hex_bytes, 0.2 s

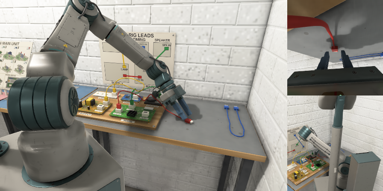R 172 372 656, 54 73 -43, 62 0 78, 34. Base. Camera 1204, 0 40 92, 100 1 0

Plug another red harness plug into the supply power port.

8317FA87680D7FB811B12800800800
